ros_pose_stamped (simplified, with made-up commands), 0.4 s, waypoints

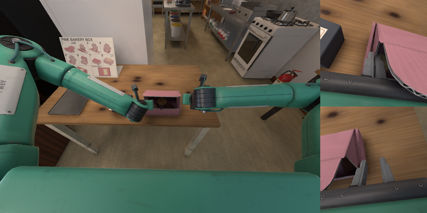R 520 -153 144, 64 -3 -77, -3 -100 1, 28. L 543 96 103, 78 0 -63, 4 -100 6, 2. Base. Camera 130 0 577, 62 1 -78, 2 -100 0
right_pose: {position: {x: 0.5204, y: -0.1534, z: 0.1438}, orientation: {x: 0.940, y: -0.015, z: 0.342, w: 0.010}}
right_gripper: {position: 0.0276}
left_pose: {position: {x: 0.5426, y: 0.0964, z: 0.1029}, orientation: {x: 0.901, y: 0.032, z: 0.431, w: 0.018}}
left_gripper: {position: 0.0018}
base: {forward: 0.0000, left: 0.0000, turn_left: 0.000}

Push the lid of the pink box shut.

right_pose: {position: {x: 0.5757, y: -0.1591, z: 0.1936}, orientation: {x: 0.997, y: -0.007, z: 0.073, w: 0.004}}
right_gripper: {position: 0.0375}
left_pose: {position: {x: 0.5432, y: 0.0970, z: 0.1022}, orientation: {x: 0.902, y: 0.032, z: 0.430, w: 0.019}}
left_gripper: {position: 0.0004}
